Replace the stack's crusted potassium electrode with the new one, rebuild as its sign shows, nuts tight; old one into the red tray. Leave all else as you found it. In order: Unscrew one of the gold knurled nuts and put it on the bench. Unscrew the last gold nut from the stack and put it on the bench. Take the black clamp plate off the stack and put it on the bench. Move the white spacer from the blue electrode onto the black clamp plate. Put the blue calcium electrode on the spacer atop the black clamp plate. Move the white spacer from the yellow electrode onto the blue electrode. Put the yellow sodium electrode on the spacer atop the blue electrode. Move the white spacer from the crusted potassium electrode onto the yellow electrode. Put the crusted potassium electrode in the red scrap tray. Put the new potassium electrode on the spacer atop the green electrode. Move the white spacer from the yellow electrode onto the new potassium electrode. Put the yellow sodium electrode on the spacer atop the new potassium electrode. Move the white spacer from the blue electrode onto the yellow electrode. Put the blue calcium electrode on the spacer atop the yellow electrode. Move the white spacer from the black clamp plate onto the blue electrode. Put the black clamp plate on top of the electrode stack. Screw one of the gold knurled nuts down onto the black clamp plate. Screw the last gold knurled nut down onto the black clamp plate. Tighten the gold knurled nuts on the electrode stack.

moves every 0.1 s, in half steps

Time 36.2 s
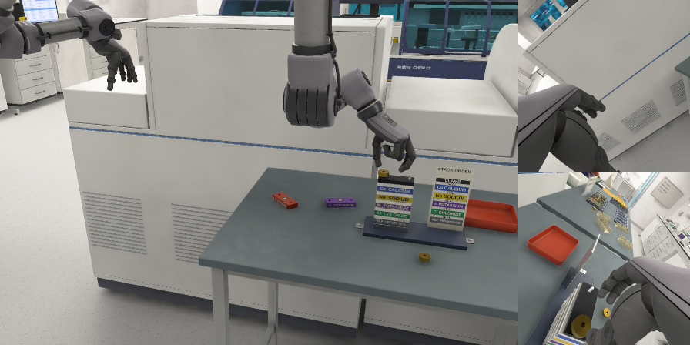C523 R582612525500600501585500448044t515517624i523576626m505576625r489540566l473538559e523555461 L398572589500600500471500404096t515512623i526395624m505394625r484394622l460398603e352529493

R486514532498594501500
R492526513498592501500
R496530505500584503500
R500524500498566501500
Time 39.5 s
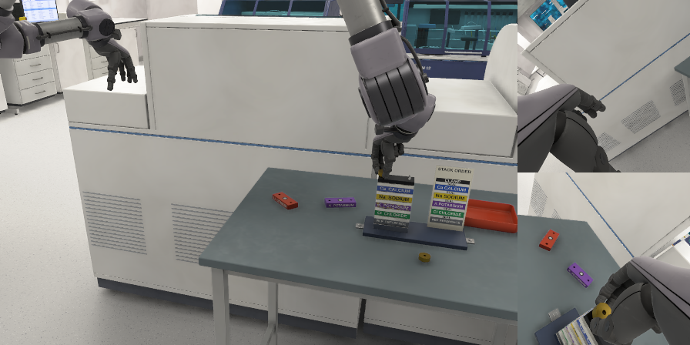C523 R579618527502600500471501596017t515531624i522562625m505564625r488543555l472540551e552545434 L398572589500600500471500404096t515512623i526395624m505394625r484394622l460398603e351529493

R504498499500384503500t501529488m500486494
R504498499500386503500
R504498502500384503500t501530487
R504498502498384504500
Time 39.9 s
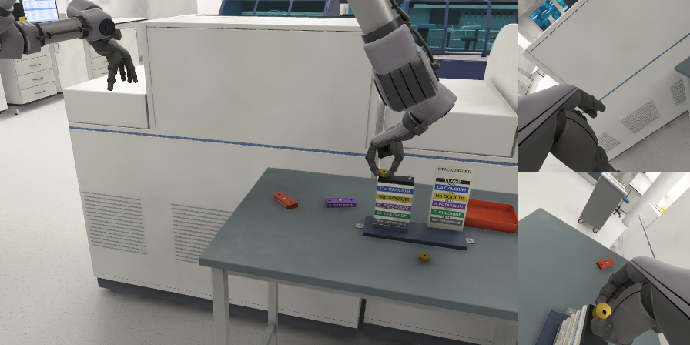C523 R580618526501600501410501543017t515531624i522562625m505565625r488543555l472540551e563544451 L398572589500600500471500404096t515512623i526395624m505394625r484394622l460398603e351529493

R505498504497386502500
R503498505498388501500
R501498504498406501500t503529488i499485495m500484493
R501498504497428502500
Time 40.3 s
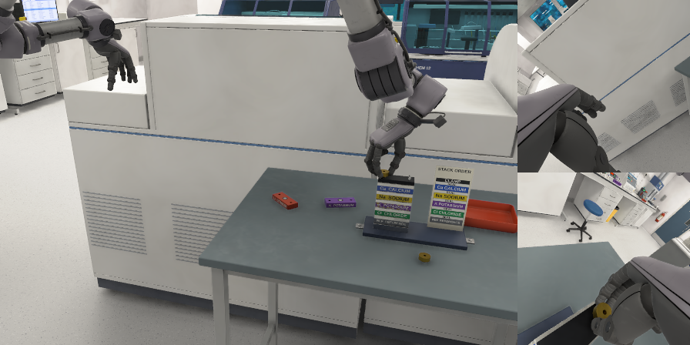C523 R580618526500600501404500472017t514531624i522562625m505565625r488543555l472540551e559545474 L398572589500600500471500404096t515512623i526395624m505394625r484394622l460398603e352529493

R498498504497460500500
R498498504t502528489i499486495
hold
R498498504498500501500t502526489i499487495m500486494
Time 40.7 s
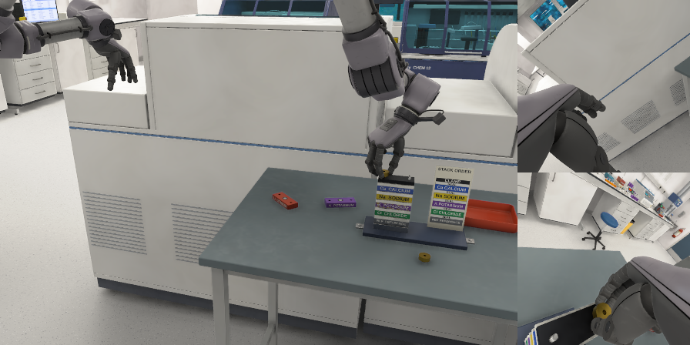C523 R580618526501600500408501462017t514531624i522562625m505565625r488543555l472540551e556545479 L398572589500600500471500404096t515512623i526395624m505394625r484394622l460398603e351529493

hold
hold
Rt501520493i499490497m500489496
R498498504500502500500t500507498i500497499m500496499
R498498504500508500500t500499500i500501500m500501500
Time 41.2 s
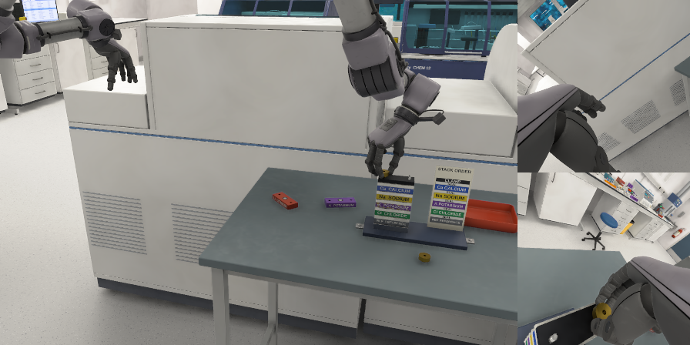C523 R580618527500600500407500462019t514530624i522563625m505565625r488543555l472540551e556545480 L398572589500600500471500404096t515512623i526395624m505394625r484394622l460398603e351529493

R495498503500514500500
R490498500500518500500m500501500
R480498497501520502500t500500499i500501500
R470498509501526502500t500499499i500503500m500503500
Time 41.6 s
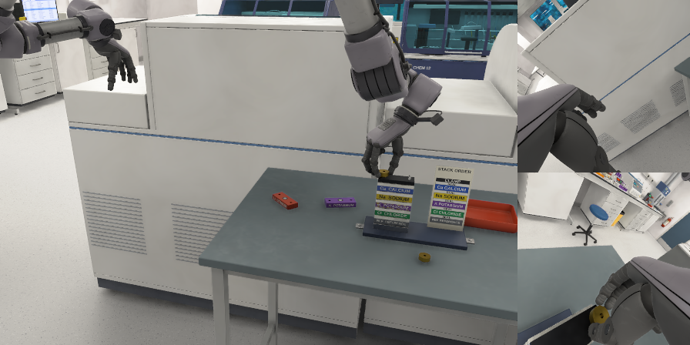C523 R578618526501600500403501475028t515522625i522564625m505567625r488543555l472540551e557546475 L398572589500600500471500404096t515512623i526395624m505394625r484394622l460398603e351529493

R461498525500530503500t500498499i501507500m500507500r500499503l500499502
R456500524500528503500t499498499i501509500m500509500r500499505l500499504
R452500509500524500500i501507500m500506500r500499505l500499504
R461502483500520500500m500502500r500499506l500499505
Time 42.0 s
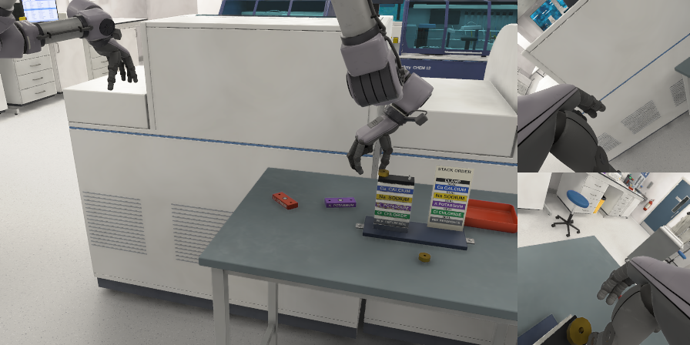C523 R570618530501600500400501493045t511514624i523574625m505575625r488541561l473539555e554548471 L398572589500600500471500404096t515512623i526395624m505394625r484394622l460398603e351529493

R473500468500518503500t503506500i500502500r500499505l500499504
R495500462498518501500t505506500r500499504l500499503
R514502461498520501500t507503501l500499502
R530502477500520500500t505499501
